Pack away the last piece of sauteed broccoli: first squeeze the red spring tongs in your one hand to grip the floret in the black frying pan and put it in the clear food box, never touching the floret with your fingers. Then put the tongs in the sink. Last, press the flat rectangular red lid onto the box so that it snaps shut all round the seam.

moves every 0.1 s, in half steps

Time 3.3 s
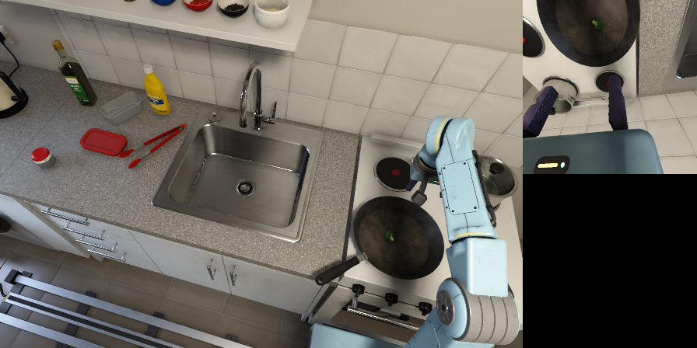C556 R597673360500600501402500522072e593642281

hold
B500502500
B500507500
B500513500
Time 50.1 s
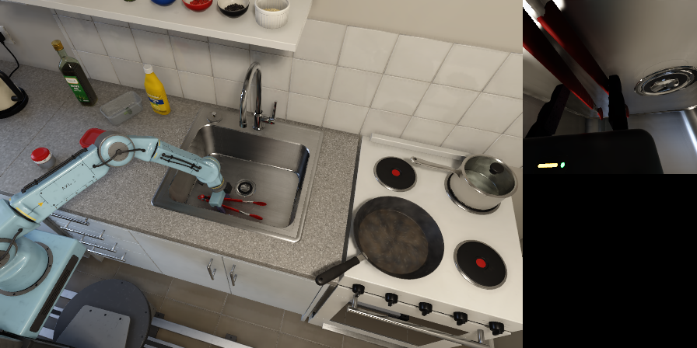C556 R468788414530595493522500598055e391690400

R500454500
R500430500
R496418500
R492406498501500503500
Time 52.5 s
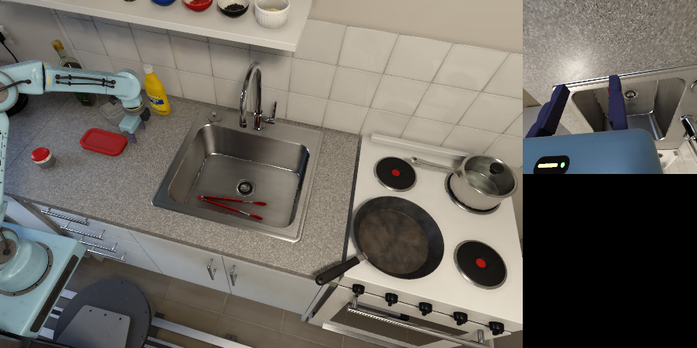C556 R392714443493600502523500597055e342628394

R401502547503502511500
R401504547503502511500
R401508547504500509500
R400510549504500509500
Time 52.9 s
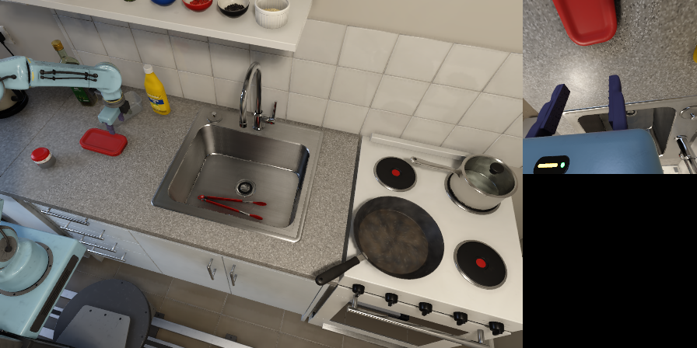C556 R370715453486599504524500597055e333628395

R401510547503500511500
R402514548503500511500
R406520546503500511482
R412534540503500511500
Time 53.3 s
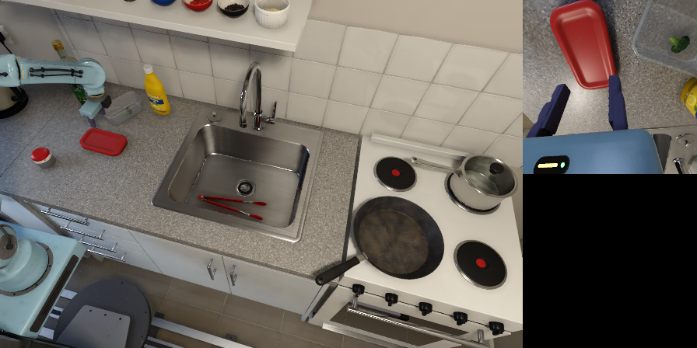C556 R349719463478597505524500597050e325630398

R428544533503500511474
R448542524504500509500
R466532517502500508500
R483516508
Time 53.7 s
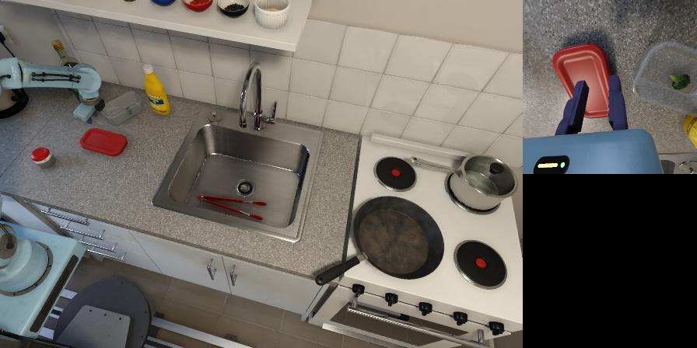C556 R339727468472596507524500597028e322635403

hold
hold
R501500498
R503502499
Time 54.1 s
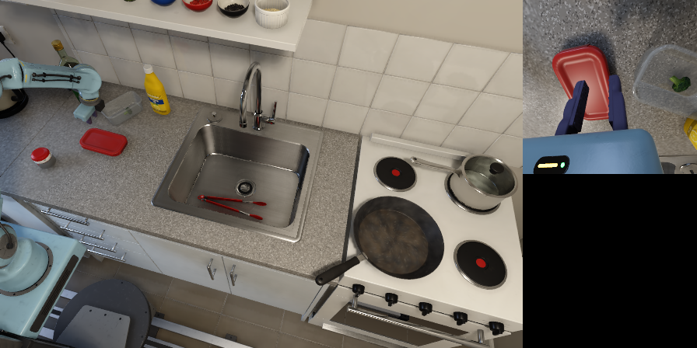C556 R339727468472596507524500597028e322635403

R509506496499500494500
R521510492498500487500
R532518489495500481500
R542522486494500475500
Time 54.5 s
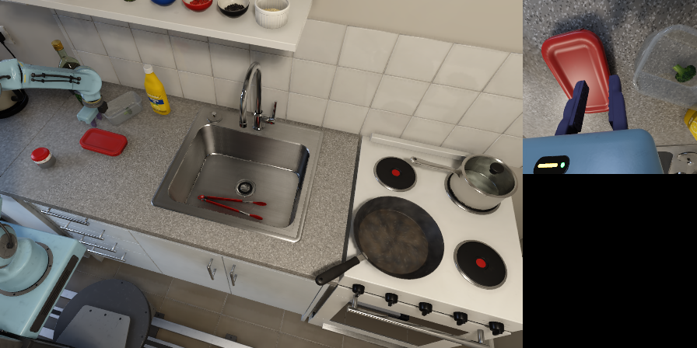C556 R344730466482598504524500597028e321636404

R541528487494498475500
R531532488495498481500e479520515
R519538493497500489500
R507540497
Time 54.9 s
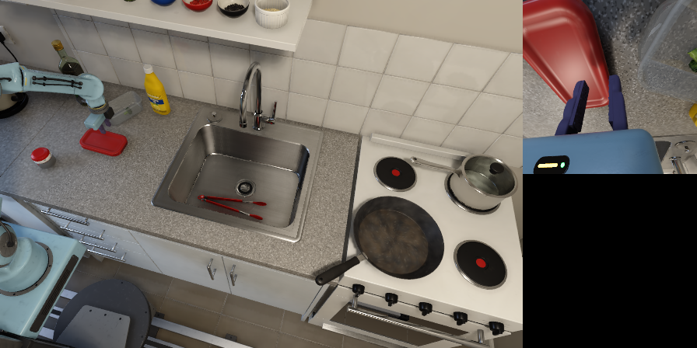C556 R350738464494600502523500597028e317640407

R500532500
R497524501
R497518501
R500512500
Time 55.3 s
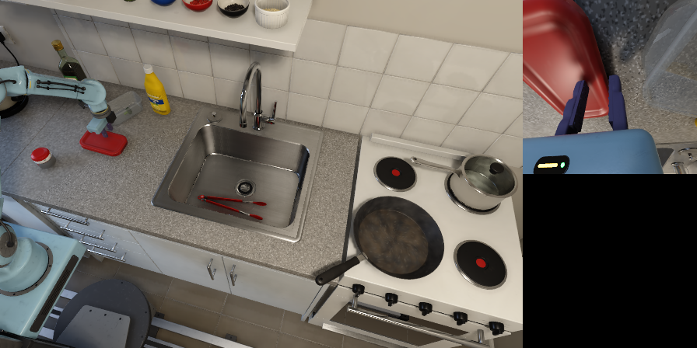C556 R350743464494600502523500597028e317643409

R500508500
hold
hold
R500500500498500499472
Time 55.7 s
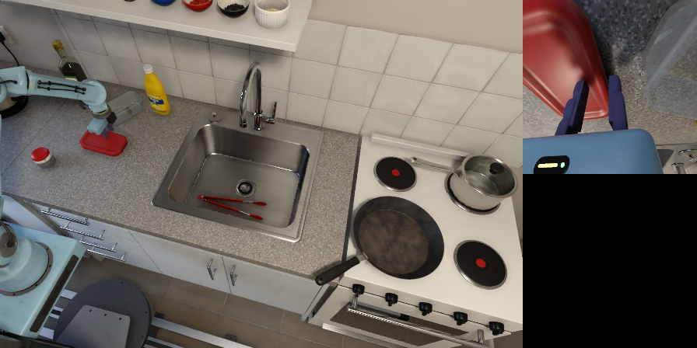C556 R350743464494600502523500597028e317644409

hold
hold
hold
hold
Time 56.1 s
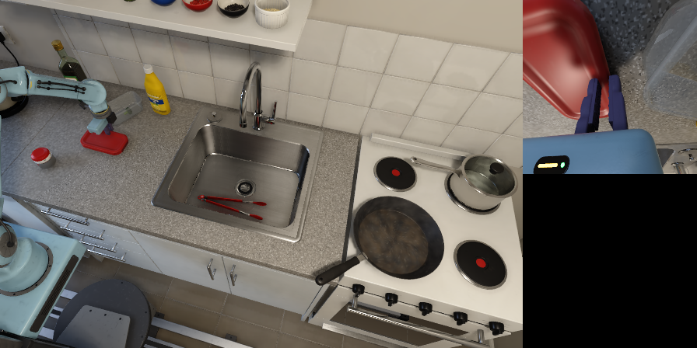C556 R350743464494600501523500597011e317644410

hold
hold
hold
R500480500
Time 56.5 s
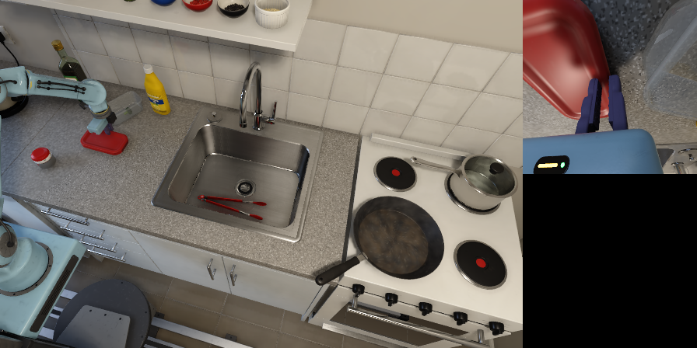C556 R350743464494600501523500597011e317644409

R500456500
R500432500
R499418502
R501412503502496501500
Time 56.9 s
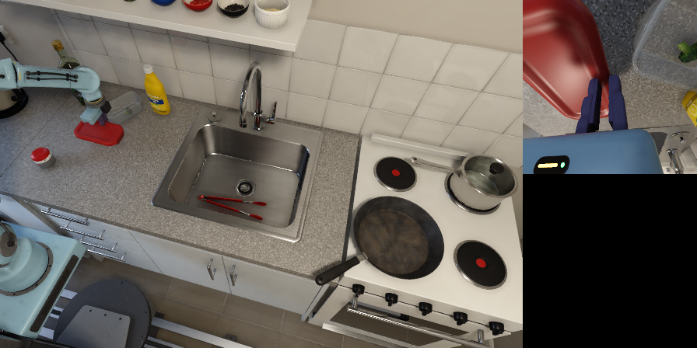C556 R350727464494600501523500597011e316637404

R502418504501490503500
R505436510498480503500
R507456516497470505500
R507478519498466508500
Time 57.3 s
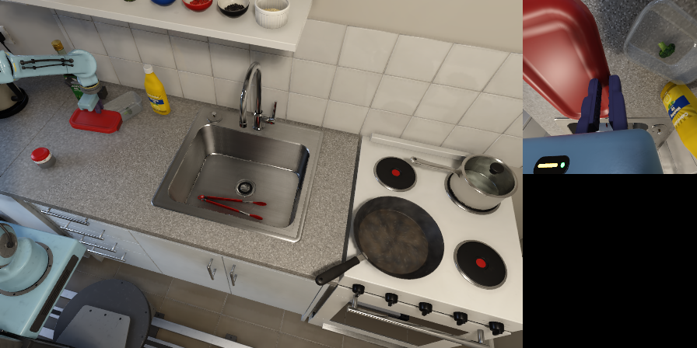C556 R351715467491600499505501600011e319633401

R509490520498464508500
R509496520498464508500
R507494519498464508500
R507492519499464509500
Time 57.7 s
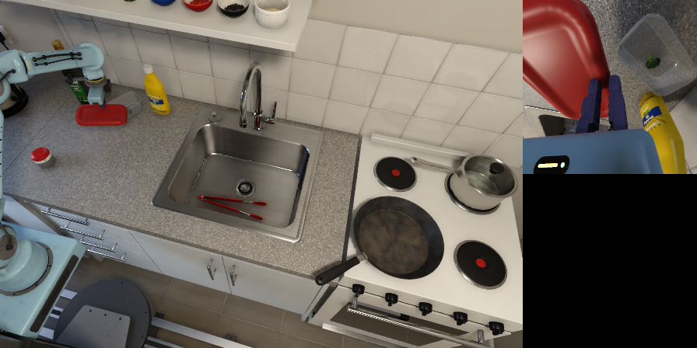C556 R353713471486599494478503598011e326636404

R507494519499464509500
R510496518498464508500
R510494518499464506500
R510494518499464506500
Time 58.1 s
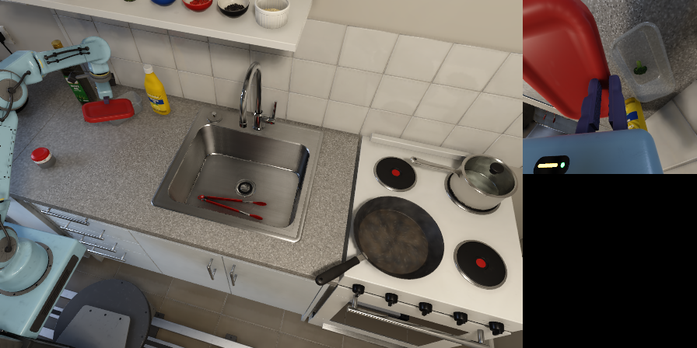C556 R355712475483598489452502588011e333641407

R507494519498464508500
R508494517498468508500
R508494514499470506500
R505496510500476504500
